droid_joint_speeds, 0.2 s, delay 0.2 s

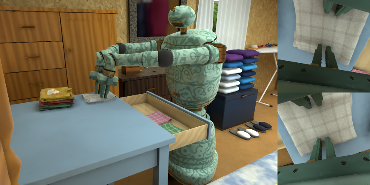R joints 104 28 -94 78 108 -86 -14, 662 -141 842, 24 10 -97, 97 0 24, 11. L joints 105 -4 -94 53 108 -87 -8, 661 -50 843, 25 -10 -96, -97 1 -25, 11. Torso joints 193. Base. Camera 1048 1002 1204, -48 -82 -30, -86 51 -1

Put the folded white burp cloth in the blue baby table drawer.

[-0.02, -0.01, 0.00, -0.02, -0.01, 0.01, -0.02, 0.90, -0.02, -0.02, 0.00, -0.04, -0.01, 0.01, -0.03, 0.90, -0.001, 0.000, 0.000, 0.00]
